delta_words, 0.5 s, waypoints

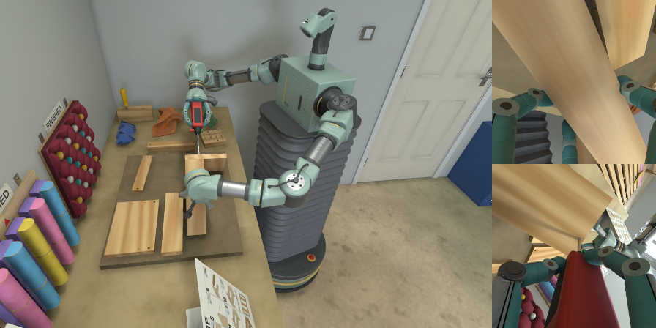R -161 611 999, 10 63 -77, 11 -78 -62, 33, tips 0 -19 144, 26 7 145, -25 13 145. L -122 776 765, -7 80 60, -99 2 -15, 62, tips 0 60 145, 23 -18 144, -19 -18 143. Base. Camera 900, 4 63 78, 100 -6 0

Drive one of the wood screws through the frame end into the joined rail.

R right 3 down 11 near 10 tipaway 1 tipright 1 close 15t500530479i455481465m543477465 L left 1 away 5 cw 1 tipleft 1 close 15t500454491i500527494m498528494 B500500500
